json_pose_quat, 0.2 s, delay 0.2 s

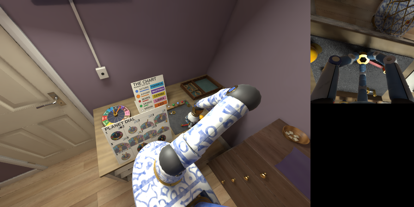R 241 -364 31, 0 0 -100, 37 93 0, 22, tips 0 -17 146, 18 11 146, -16 11 146. Base. Camera 7 112 809, 56 -33 -76, -50 -87 0
{"arm": {"position": [0.241, -0.364, 0.031], "rotation": [0.002, 0.189, 0.982, 0.000], "gripper": 0.022, "thumb": [0.000, -0.017, 0.146], "index": [0.018, 0.011, 0.146], "middle": [-0.016, 0.011, 0.146]}, "base": [0.000, 0.000, 0.000]}

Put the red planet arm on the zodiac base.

{"arm": {"position": [0.241, -0.364, 0.052], "gripper": 0.008, "thumb": [0.000, 0.007, 0.131], "index": [-0.013, -0.007, 0.124], "middle": [0.015, -0.008, 0.122]}}
